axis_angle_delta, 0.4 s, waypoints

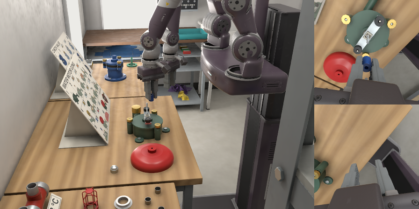R 286 -125 993, 0 0 -100, -69 -73 0, 34. L 392 103 1041, 0 1 -100, -91 -42 0, 18. Base. Camera 487 1242 1545, -9 -90 -43, -99 11 -1

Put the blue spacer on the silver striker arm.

right position: 0.0 0.0 0.0
left position: 1.5 -2.6 -0.9; rotation: -0.07 -0.09 -0.99 1.9; gripper: 0.0
base: 0.0 0.0 0.0
